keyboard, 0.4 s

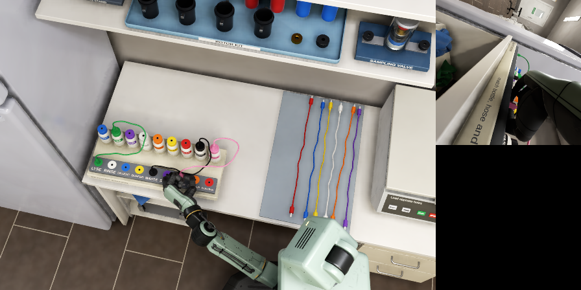R -163 1712 653, 16 24 96, -97 -14 19, 7, tips 18 37 127, 25 73 131, 8 54 77, -13 51 68. Base. Camera 2530, -2 91 41, 100 2 0

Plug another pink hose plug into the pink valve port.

> z26 thumb 1 -15 4 index -2 13 1 middle 0 0 8 ring 0 0 8
